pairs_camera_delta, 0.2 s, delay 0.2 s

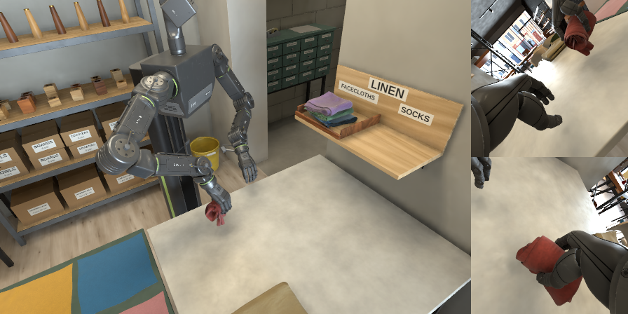R -60 191 1106, -12 76 64, 92 33 -22, 32, tips 13 17 104, 17 61 106, 4 62 105, -11 61 102, -23 63 92. L 49 97 1256, 15 93 35, -26 -30 92, 29, tips 13 -18 105, 18 -60 106, 3 -60 105, -11 -62 102, -23 -62 92. Base. Camera 907, -8 -81 -58

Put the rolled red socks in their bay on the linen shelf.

R: position x=+37 y=-6 z=-16 rotation rx=-0.5 ry=-3.2 rz=-2.4 grip=-7 thumb thumb_x=+0 thumb_y=+6 thumb_z=-1 index index_x=+0 index_y=-4 index_z=-1 middle middle_x=+0 middle_y=-2 middle_z=+0 ring ring_x=+0 ring_y=-6 ring_z=+0 little little_x=+0 little_y=-6 little_z=+0 | L: position x=+0 y=+0 z=+0 grip=-1 thumb thumb_x=+0 thumb_y=+0 thumb_z=+0 middle middle_x=+0 middle_y=+0 middle_z=+0 little little_x=+0 little_y=+0 little_z=+0 | base forward=+0 left=+0 turn_left=+0.0
